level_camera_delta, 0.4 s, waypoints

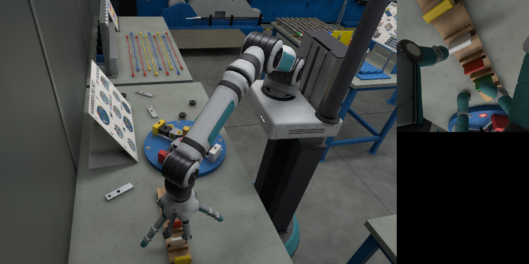R 2 728 488, 3 99 11, -37 -9 93, 58, tips 0 -44 146, 113 -37 129, 20 27 135, -20 27 135, -113 -37 129. Base. Camera 835, 5 62 78, 100 -8 0

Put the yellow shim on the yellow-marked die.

R513514425496513505475t500518487i500500500m493491498r506490498l500500500 B500500500
